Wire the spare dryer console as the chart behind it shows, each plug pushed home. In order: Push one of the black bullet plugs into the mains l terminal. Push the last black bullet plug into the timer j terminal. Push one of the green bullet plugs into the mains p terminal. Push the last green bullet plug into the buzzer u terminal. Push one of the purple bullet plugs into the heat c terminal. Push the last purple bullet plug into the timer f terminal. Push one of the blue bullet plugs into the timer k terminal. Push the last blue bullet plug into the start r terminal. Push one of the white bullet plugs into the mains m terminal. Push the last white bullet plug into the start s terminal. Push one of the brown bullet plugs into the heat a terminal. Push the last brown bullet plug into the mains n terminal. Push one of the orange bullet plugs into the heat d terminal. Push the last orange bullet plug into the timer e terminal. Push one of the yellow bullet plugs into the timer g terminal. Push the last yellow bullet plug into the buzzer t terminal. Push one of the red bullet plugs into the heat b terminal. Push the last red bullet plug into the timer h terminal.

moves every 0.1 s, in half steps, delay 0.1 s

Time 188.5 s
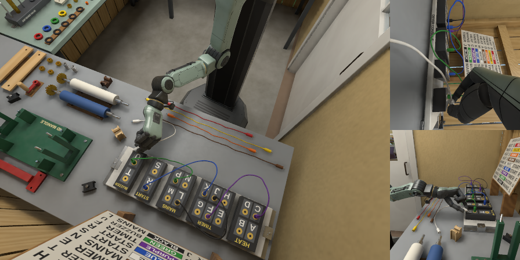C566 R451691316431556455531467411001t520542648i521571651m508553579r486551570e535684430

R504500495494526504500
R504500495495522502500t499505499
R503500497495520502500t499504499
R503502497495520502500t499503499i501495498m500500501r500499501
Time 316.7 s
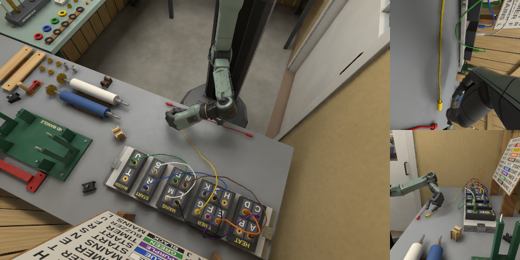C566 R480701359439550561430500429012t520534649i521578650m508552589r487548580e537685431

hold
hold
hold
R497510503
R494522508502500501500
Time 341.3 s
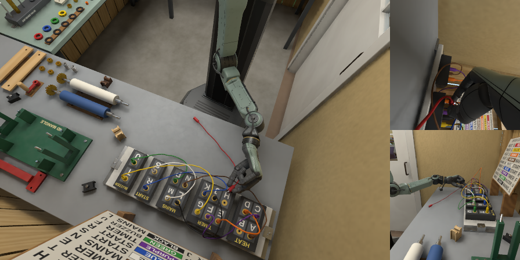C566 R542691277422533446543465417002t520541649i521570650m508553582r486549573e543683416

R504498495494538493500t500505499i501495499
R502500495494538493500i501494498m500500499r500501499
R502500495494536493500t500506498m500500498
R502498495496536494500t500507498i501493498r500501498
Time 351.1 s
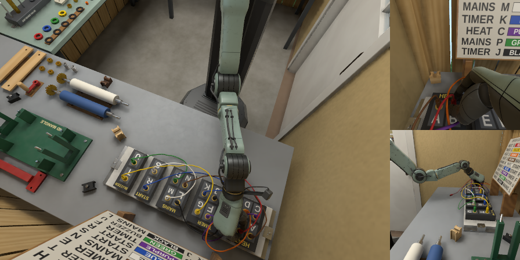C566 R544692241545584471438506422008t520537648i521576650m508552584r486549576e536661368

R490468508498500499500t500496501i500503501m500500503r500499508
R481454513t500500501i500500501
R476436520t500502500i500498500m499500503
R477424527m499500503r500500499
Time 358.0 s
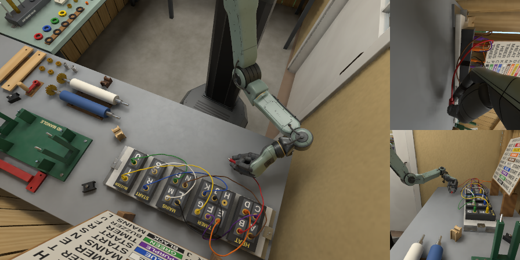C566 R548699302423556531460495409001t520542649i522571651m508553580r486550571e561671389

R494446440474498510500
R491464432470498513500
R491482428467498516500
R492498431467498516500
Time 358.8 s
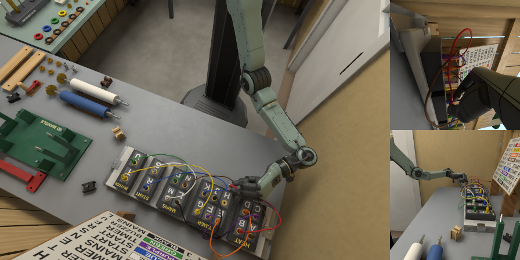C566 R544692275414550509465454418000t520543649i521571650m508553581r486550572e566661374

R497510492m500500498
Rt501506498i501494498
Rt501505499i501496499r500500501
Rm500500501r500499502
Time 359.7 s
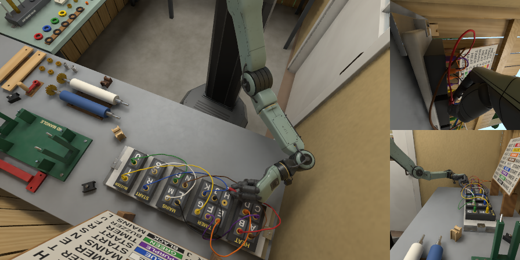C566 R544694274413549508466453419000t520542649i521571651m508553581r486550572e566660373

R498506499500502500500t501503499
R498506499i500497499m500500503r500499503
R499508497501502503500
Rt501502499m500500502r500499502
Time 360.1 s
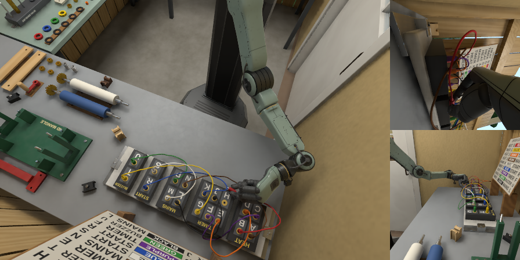C566 R544694274413549509465453419001t519543649i521572651m508553583r487549574e567658372

R498506499m500500502
R498506499r500500501
Rr500500501
Rm499500501
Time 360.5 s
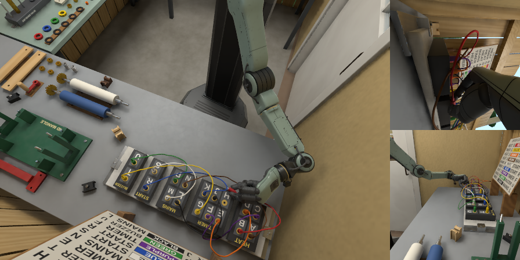C566 R543695274413548510465452419001t519543648i521572651m508553586r487549576e567658371

Rr500500501
Rt501503500i501495499
R499500502t502508498i502490497r500500499
R500496504t502513496i502485495m500500496r500501497
R503484508501498498500t502516495i503483494
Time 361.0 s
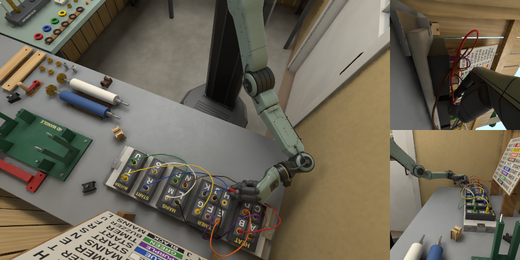C566 R543694274413548510465453419000t520543648i521571650m508553584r486549575e567658372

R504468511500498496500t501511497i501488497r500500497
R502454510500496491500t501510497i501490497m501500496r500501497
R501444507501494487500t502512497i502489497r500501497
R499440506501492483500t502514496i502487496m500500496r500501497
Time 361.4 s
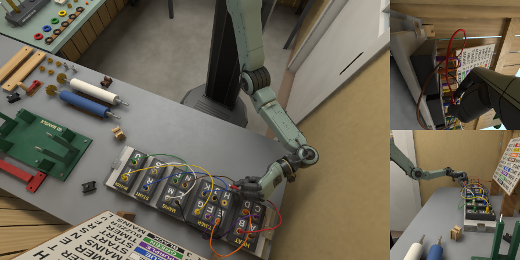C566 R544685276416554507465455418000t519543649i521570650m508553580r486550572e564663377

R497436503502490477500t502516495i502485495m500500497r500501497
R494436499502488472500t502516494m500500497r500501497
R489452495501486470500m500501497
R487470490501486468500r500501498
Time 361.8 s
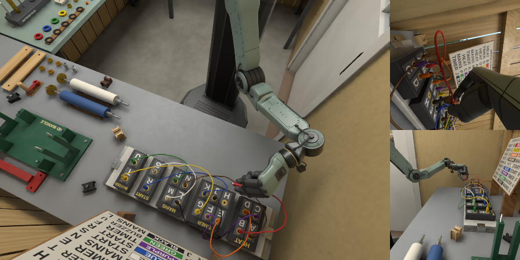C566 R544673276429570500464464414000t519543648i521570651m508553577r486551568e560666380

R486484487501486468500
R484492486501486468500
R482496487501486468500
R482496487501486468500
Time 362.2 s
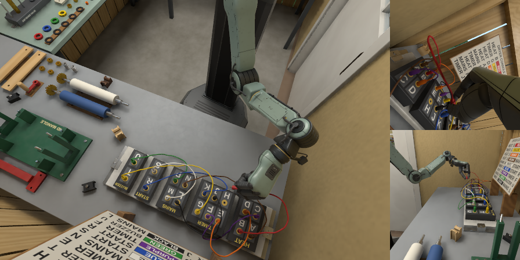C566 R541671272449586494466474409000t519543648i521570651m508554576r486552567e554667378

R482496485500486465500t502514496i502487496
R484498486500486465500t503515495i503485495
R482498485501484468500t503516495
R482498485501484468500t503514496i502487496
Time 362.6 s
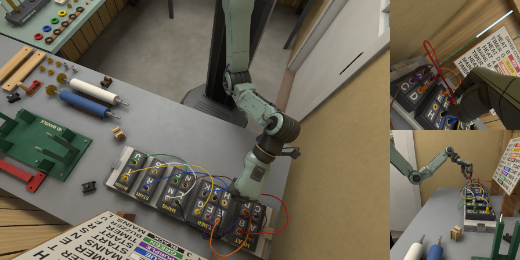C566 R538671269476597491473484405000t520543648i522570651m508554576r486552567e547666376

R482498485500486465500t503515495i502485495
R482498485500486465500t502514496i501487496
R482500485502484466500t503515495i502485495
R482504485502484466500t502516495
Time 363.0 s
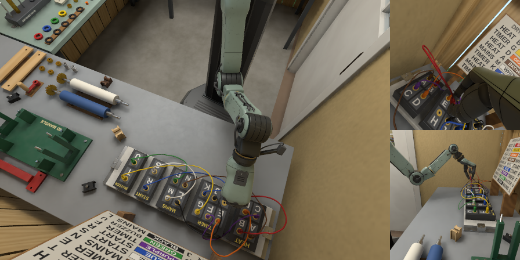C566 R536671266500600491480491402000t520543649i521571651m508554575r486552567e538665373

R484514486500486465500t503516495
R487524490500486465500
R490538493501486468500
R491548496501488470500
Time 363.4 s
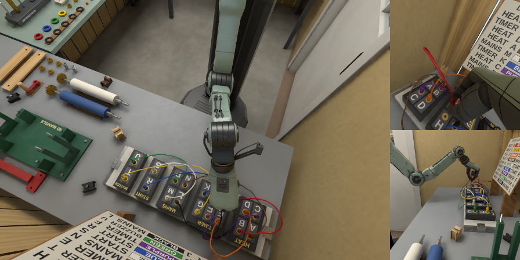C566 R534677263529596494491497401000t520543649i521571651m508554575r486552567e529664373

R494552499500490476500
R496548500501494483500
R500536500501496492500
R500522500499498497500t501515495i503483494
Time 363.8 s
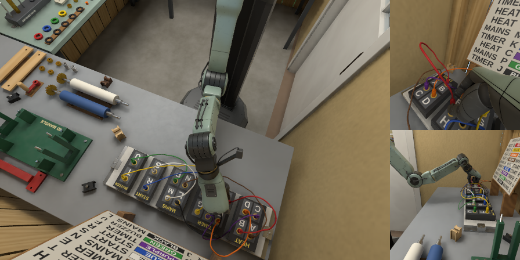C566 R534686263539592496495498400000t520543649i521571651m508554575r486552567e525665375

hold
Rt501511497i502487496
R500500500t501507498i501491497
Rm500500501r500500501
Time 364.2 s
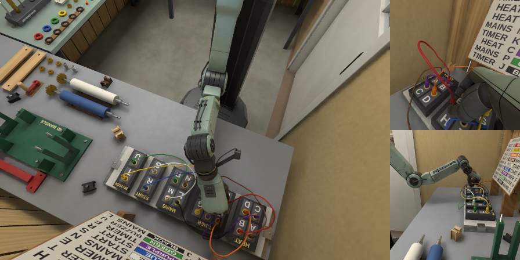C566 R534687263539592496495497400000t519543649i521570651m508554575r486552567e525666375

hold
Ri501492498r500499501
hold
R499502502501500498500
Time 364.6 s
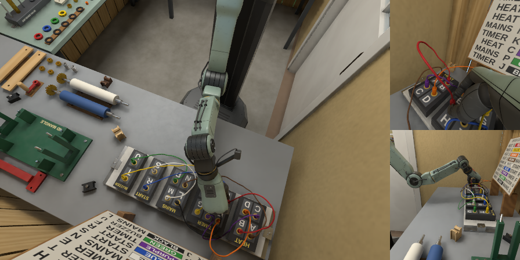C566 R534687263539592496495498400001t519542649i521570651m508554576r486551568e525666375

R495504502499502487500
R489508500500502476500
R489510500500500471500t501509497i501491497
R489512500499500473500t501511497i502489497
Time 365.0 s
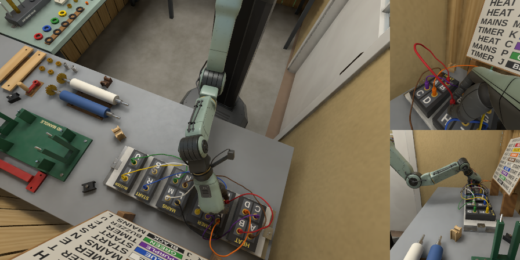C566 R533688263552585496494498400001t519542649i521570651m508554576r486551568e522666376

R495514502500500485500t501512497i502488496
R499514502t502514496i503486495r500501499
R502516501t502515495i502485494
R502516501t502517494i502484494
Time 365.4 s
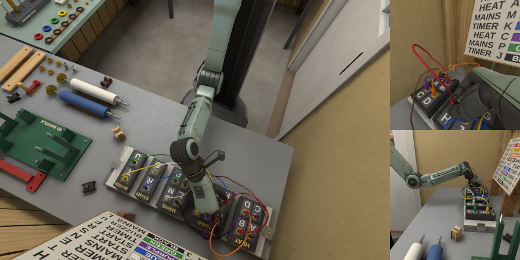C566 R532690263558582496494499400001t519542649i522569650m508554576r486552567e521665376

hold
Rt502517495
hold
hold
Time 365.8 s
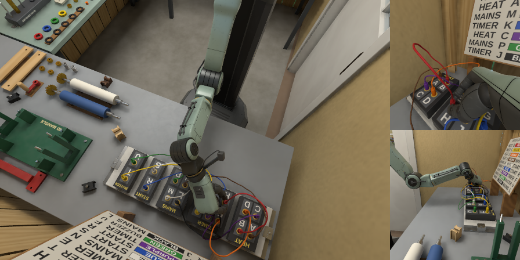C566 R532690263558582495494499400000t519542649i522569650m508554576r486552567e521666377

hold
hold
hold
R502512501t502521493i503480493r500500501
R502514501t504534486i506468485m500499501r500499502
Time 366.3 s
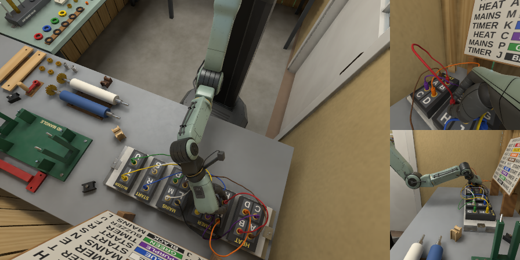C566 R532690263558581495494499400000t520542649i522569650m508554576r486552567e521666377

R504516502t505542480i508460479r500499501
R503520503t505542479i508460478
R503524503r500501499
R503528503m500500499
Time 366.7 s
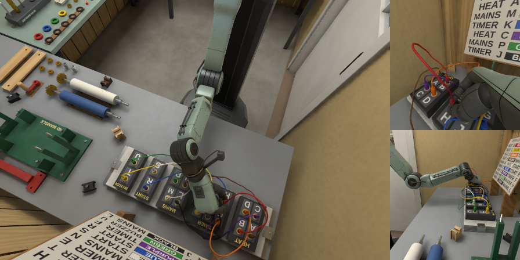C566 R532691263558581495494498400000t520543649i522569650m508554576r487551568e521666377

R503532503
R503536503
R505540504
R505536504
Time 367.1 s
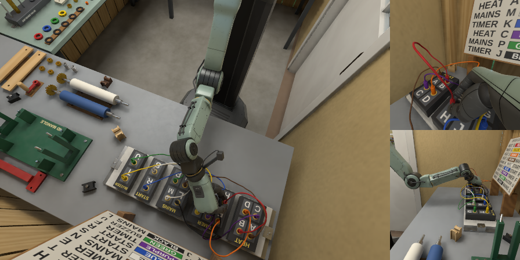C566 R532692264558581495494498400000t520544648i522569650m508554574r487552567e521666377

hold
hold
hold
hold
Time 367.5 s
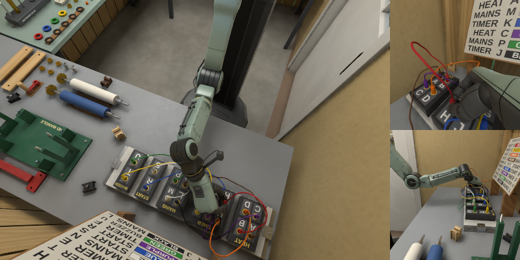C566 R532692264558581494494497400000t520544648i523569650m508554574r487552567e521666377

hold
R503530503t504536483i506463481m500500502r500499501
R503526503t501517493i502482492m500496505r500498505
R504518502502500501500t499493499i498506498m500500510r500499506
R501510503t499485501i497514500m500499510r500497509
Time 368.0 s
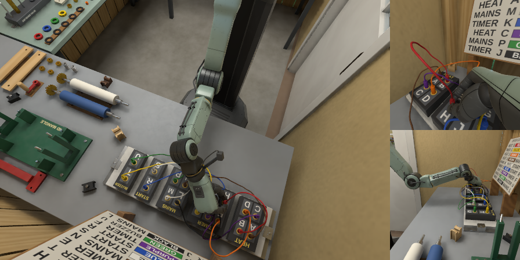C566 R532692264558581495494497400000t520543648i522570650m508552577r487550571e521666377

R497500503t499483500i497516500m499500510r500498510
R495488502t499484501i498513501m499500507r500499509
R488474501t500493500i499507500m499500507r500500507
R479460502498502499500t500500501m500501508
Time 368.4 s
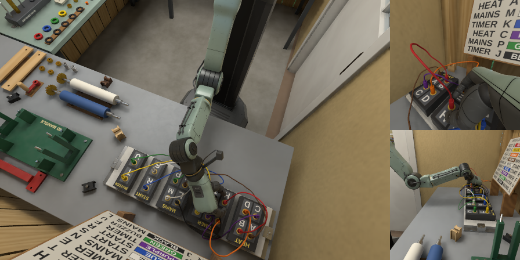C566 R531690264557582495494498400025t519525648i520586650m508553587r487549582e520666377

R471438502t500503500m500500507
R470418504r500500499
R477404503i500497500m500500499r500500497
R486400502i500496500m500499498r500500496
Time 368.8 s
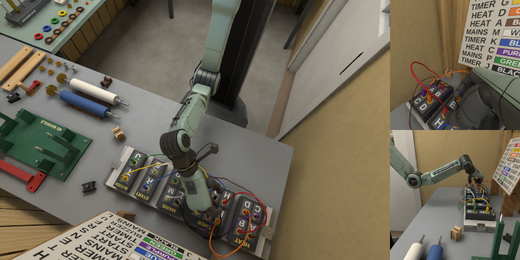C566 R524672265558581494493497400023t519528649i519588650m508553593r487549582e516662373

R498400504m500499497
R514406508m500500498
R535426520i500499500
R557450534
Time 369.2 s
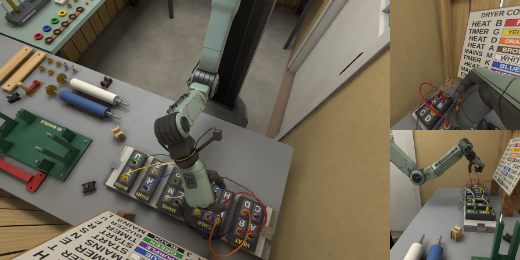C566 R527652267557582494493497400021t519529648i520584650m508552590r487549580e515658368

R574474544
R586492552501498498500
R590508554
R588518553
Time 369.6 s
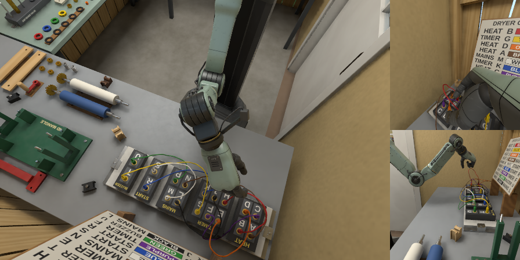C566 R545649278558581494493497400021t519529648i520584650m508552590r487548580e524664374

R581526550
R571530543
R550526531
R530518520
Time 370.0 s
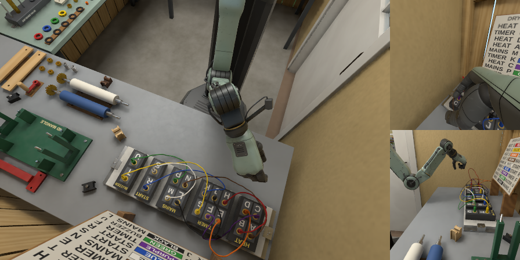C566 R561655288558581494493497400021t519529648i520584650m508552590r487548580e532671383

R514510508
hold
hold
hold
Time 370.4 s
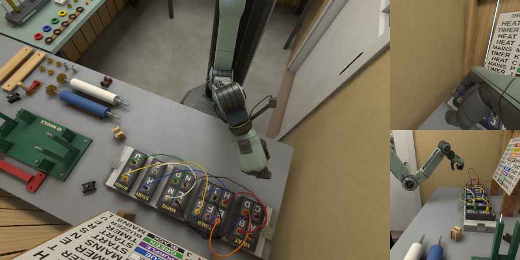C566 R563656289558581494494497400021t519529648i520584650m508552590r487548580e533672385

hold
hold
hold
hold
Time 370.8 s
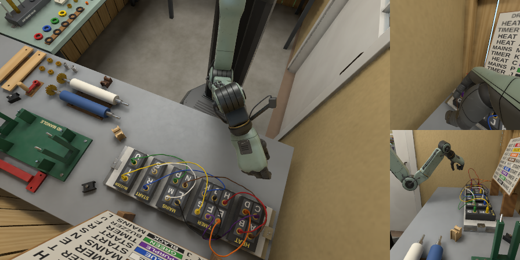C566 R563656289558581494494497400021t519529648i520584650m508552590r487548580e533672385

hold
hold
hold
hold
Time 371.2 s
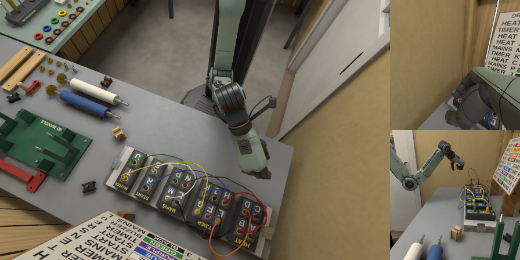C566 R563656289558581494494497400021t519529648i520584650m508552590r487548580e533672385

done
